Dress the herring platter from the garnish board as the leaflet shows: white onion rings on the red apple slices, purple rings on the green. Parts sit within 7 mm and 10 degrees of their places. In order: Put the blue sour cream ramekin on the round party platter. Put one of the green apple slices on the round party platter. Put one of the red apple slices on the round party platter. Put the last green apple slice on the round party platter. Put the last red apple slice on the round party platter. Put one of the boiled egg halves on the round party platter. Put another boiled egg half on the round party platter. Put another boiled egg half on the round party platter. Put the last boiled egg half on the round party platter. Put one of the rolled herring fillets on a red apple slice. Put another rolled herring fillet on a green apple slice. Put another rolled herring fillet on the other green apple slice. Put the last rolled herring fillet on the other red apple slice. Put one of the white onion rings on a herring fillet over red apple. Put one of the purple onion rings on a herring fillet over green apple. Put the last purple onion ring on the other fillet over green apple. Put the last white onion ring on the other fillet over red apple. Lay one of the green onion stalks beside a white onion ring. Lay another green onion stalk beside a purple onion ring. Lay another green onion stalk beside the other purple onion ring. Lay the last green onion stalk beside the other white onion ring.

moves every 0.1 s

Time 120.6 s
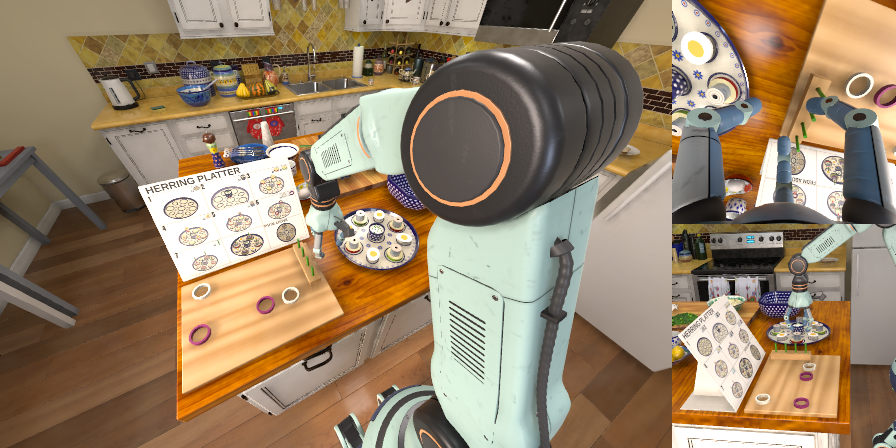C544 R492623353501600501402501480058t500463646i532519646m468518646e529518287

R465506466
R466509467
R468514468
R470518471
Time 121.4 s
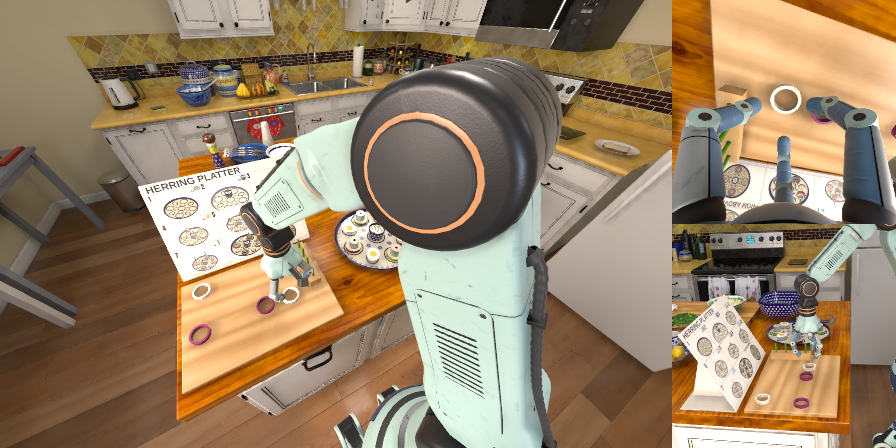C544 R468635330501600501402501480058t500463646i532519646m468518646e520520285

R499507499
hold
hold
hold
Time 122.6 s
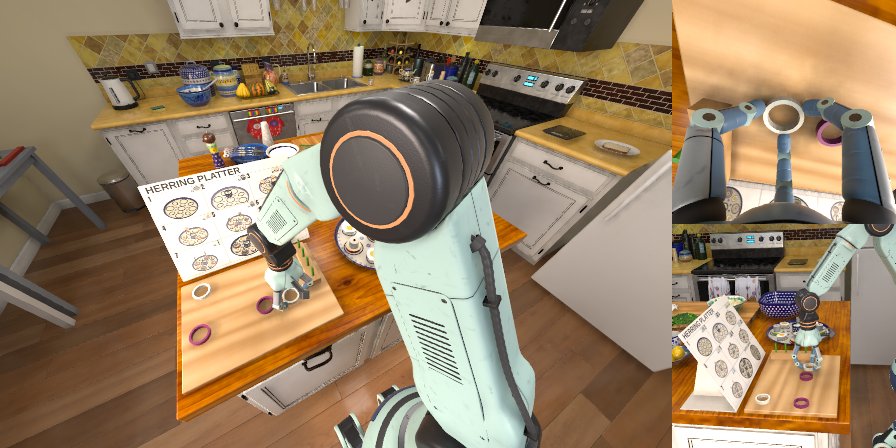C544 R468648330500600500402500480047t500468646i528516646m474515646e514524290

Rt500503501i498499501m502498501
Rt500499501i497498501m503498501
Rt500499500i499500500m500499500
Rt500504498i496498498m504498498
R500499500i494497498m505497498
R500493500t500505499m506497498
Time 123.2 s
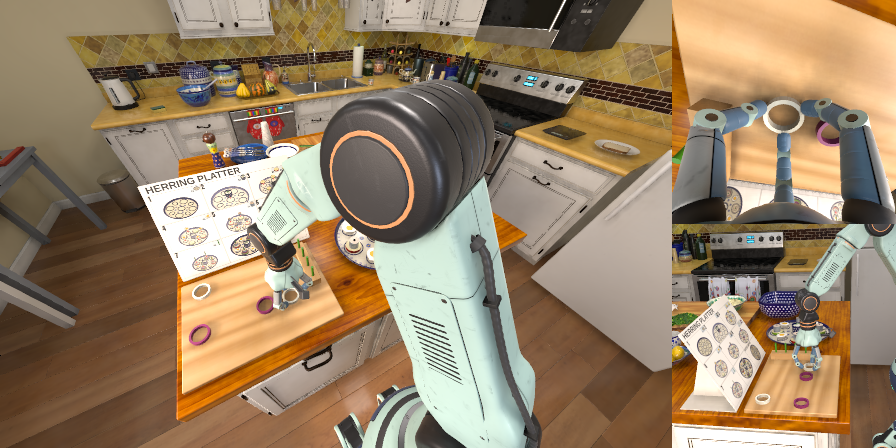C544 R468648330500600500402500480044t500469646i526515646m475514646e515524290

R500485500
R503475502
R506468505
R515465512
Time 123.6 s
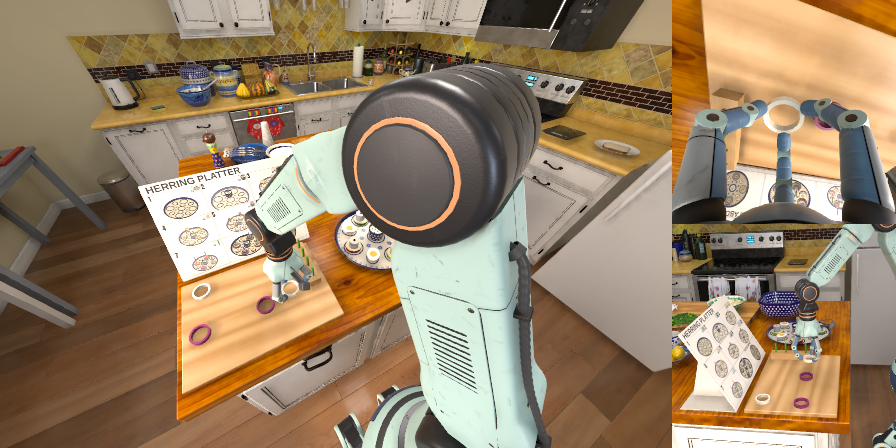C544 R469639331500600501402500479043t500470646i526515646m475514646e520520286

R523464519
R530470525
R535478528
R537484531
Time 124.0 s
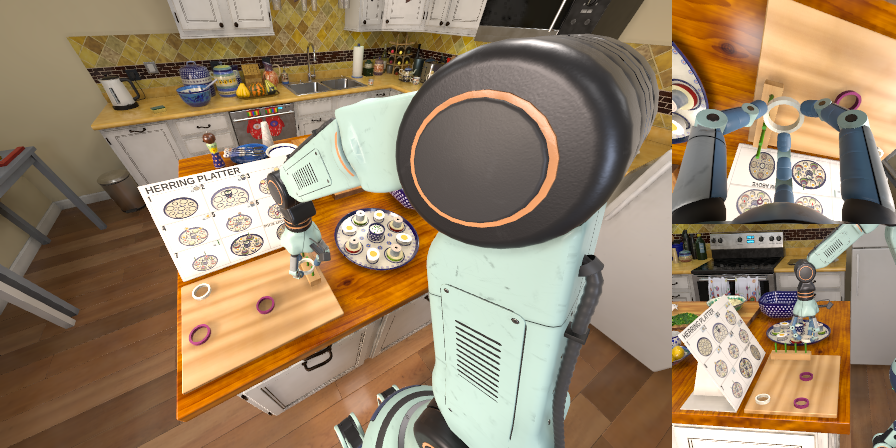C544 R482624341499600500402499479043t500470646i526515646m475514646e528517282

R538489531
R540493532
R540496533
R539499532
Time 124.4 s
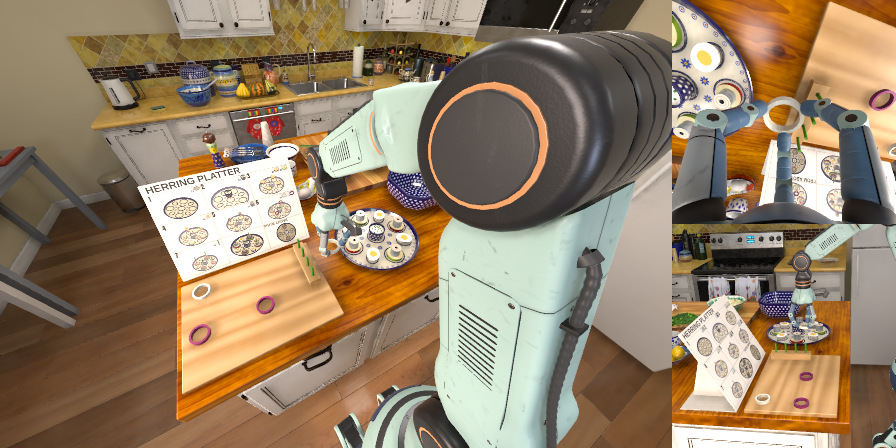C544 R499620355499600500402499479043t500470646i526515646m475514646e532517286

R540501532
R540503533
R540505533500501500500
R539506532
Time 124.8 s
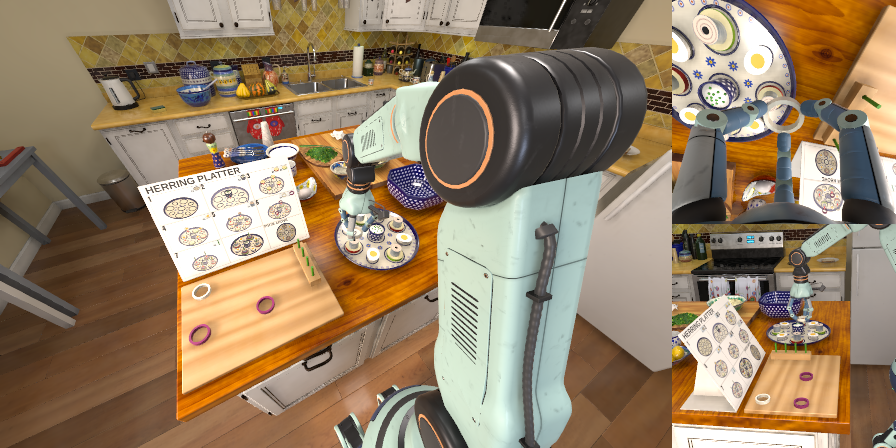C544 R517621370499600500402499480043t500470646i526515646m475514646e535520294

R540507532
R539508532
R539509532
R539510531
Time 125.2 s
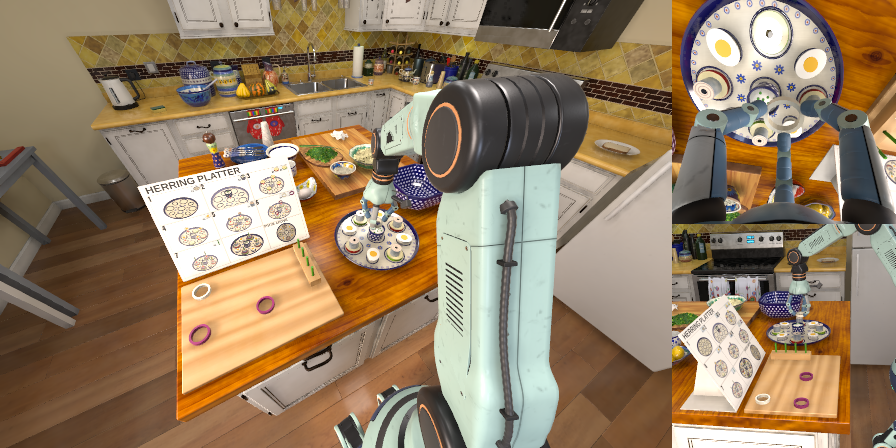C544 R535624384499600499402499480043t500470646i526515646m475514646e539526305

R539512531
R538514532
R537515531
R531515526
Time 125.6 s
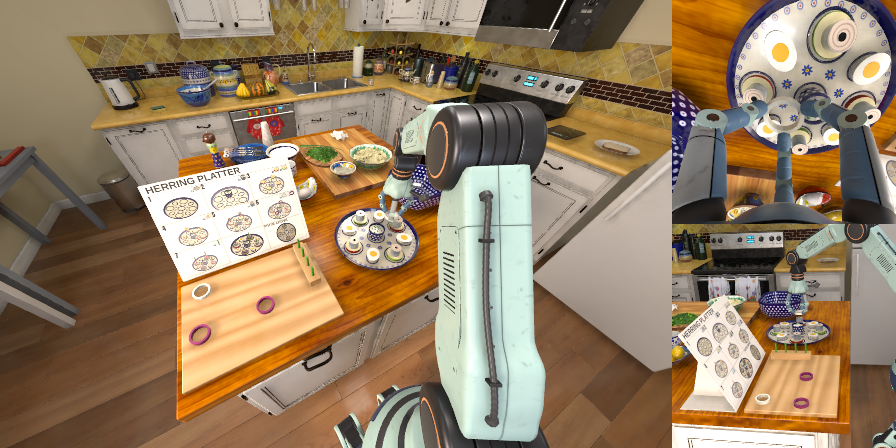C544 R552630398499600499402499480043t500470646i526515646m475514646e546535318

R524516520
R514515511
R504513504
R500508500
